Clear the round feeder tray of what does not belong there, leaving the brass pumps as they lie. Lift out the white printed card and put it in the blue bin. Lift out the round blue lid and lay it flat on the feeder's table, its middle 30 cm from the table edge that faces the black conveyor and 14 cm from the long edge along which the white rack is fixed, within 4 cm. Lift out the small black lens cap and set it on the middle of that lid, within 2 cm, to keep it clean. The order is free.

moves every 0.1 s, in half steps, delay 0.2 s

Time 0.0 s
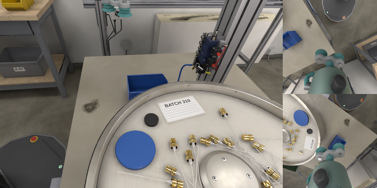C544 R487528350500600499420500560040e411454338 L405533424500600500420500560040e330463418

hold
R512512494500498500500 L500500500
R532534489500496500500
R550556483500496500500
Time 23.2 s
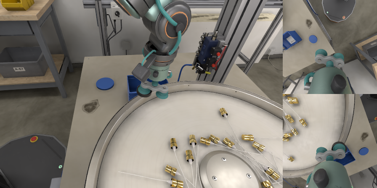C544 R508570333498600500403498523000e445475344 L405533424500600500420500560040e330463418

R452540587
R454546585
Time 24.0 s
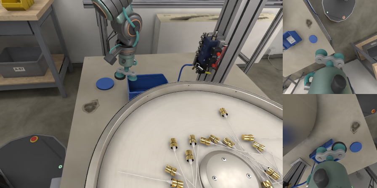C544 R488590370498600500403498522000e435481367 L405533424500600500420500560040e330463418

R458558579
R456560579
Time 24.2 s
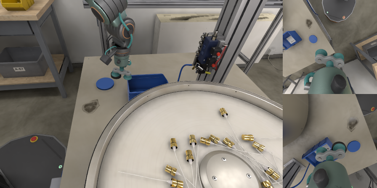C544 R483596379497600500403498522000e434485372 L405533424500600500420500560040e330463418

R456562579
R458562577
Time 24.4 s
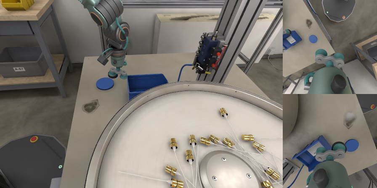C544 R478603387498600499403498523000e432490377 L405533424500600500420500560040e330463418

R458564575
R458568575
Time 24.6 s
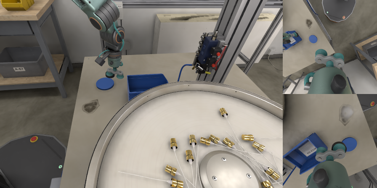C544 R474610396498600499403498522000e431495382 L405533424500600500420500560040e330463418

R461570571
R467570561
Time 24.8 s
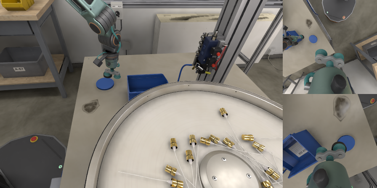C544 R469618404498600499403498522000e429501386 L405533424500600500420500560040e330463418

R473570551
R481564534
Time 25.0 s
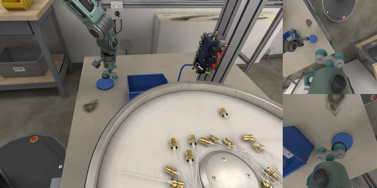C544 R465626411498600499403498522000e429508390 L405533424500600500420500560040e330463418

R490556516
R496544506
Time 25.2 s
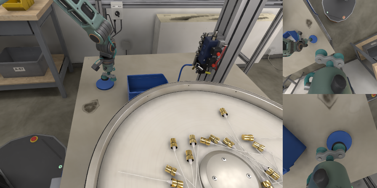C544 R463633415498600499403498522000e429514392 L405533424500600500420500560040e330463418

R500528502
R502514500
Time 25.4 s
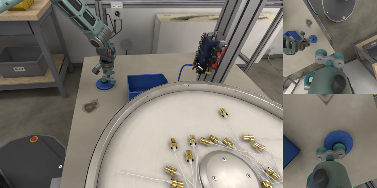C544 R462638416498600500403498522000e430519393 L405533424500600500420500560040e330463418

R502504500500500492500
R500500498500500490500
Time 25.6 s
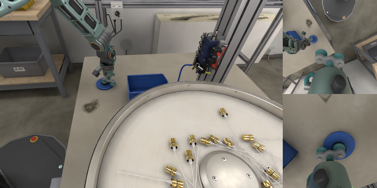C544 R463640416498600500403498522000e430520393 L405533424500600500420500560040e330463418

hold
hold
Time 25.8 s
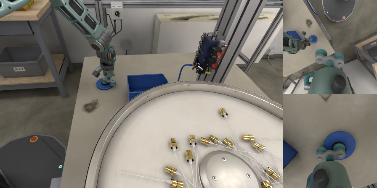C544 R463640416499600500403499522000e429520393 L405533424500600500420500560040e330463418

R500500502500500498530
hold
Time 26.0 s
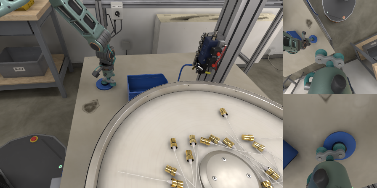C544 R463640416499600500403499522000e429520393 L405533424500600500420500560040e330463418

hold
hold
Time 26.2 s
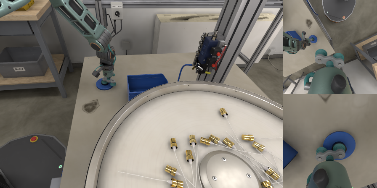C544 R463640416498600501403498523040e430520393 L406533424500600500420500560040e330463418

hold
R500500500
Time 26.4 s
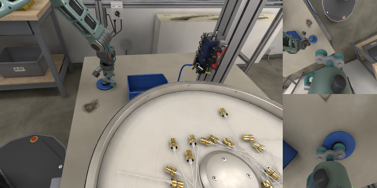C544 R463640416499600500403499523040e429520393 L405533424500600500420500560040e330463418

R500498500
R500480500e488484502
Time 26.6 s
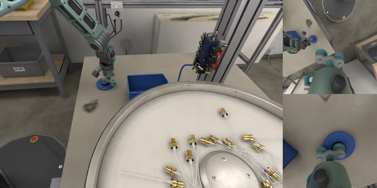C544 R463640416500600500403500522040e429520393 L405533424500600500420500560040e330463418

R500458500e484468500
R500434500
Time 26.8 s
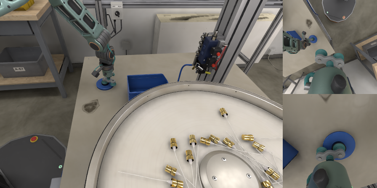C544 R463638416500600500403500522040e428519394 L406533424500600500420500560040e330463418

R500418500
R500412500
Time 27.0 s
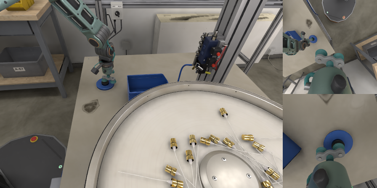C544 R463631416500600501403500522040e426513393 L405533424500600500420500560040e330463418

R500414500
R500428500e490444478
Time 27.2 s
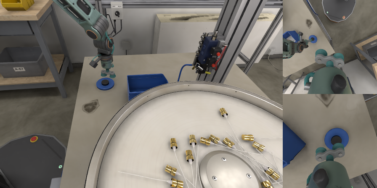C544 R463622416501600501403500523040e424506391 L405533424500600500420500560040e330463418

R500448500e502456476
R500474500e506476484
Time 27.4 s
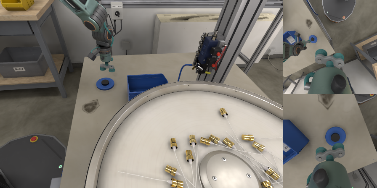C544 R463613416501600501403500523040e422499389 L405533424500600500420500560040e330463418

R500492500
L500500500
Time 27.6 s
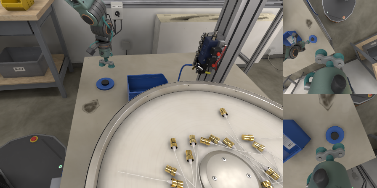C544 R463610416500600500403500523040e423496387 L405533424500600500420500560040e330463418

R500500500
hold
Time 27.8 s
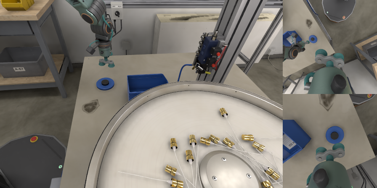C544 R463610416500600500403500523040e423496387 L406533424500600500420500560040e330463418

hold
hold
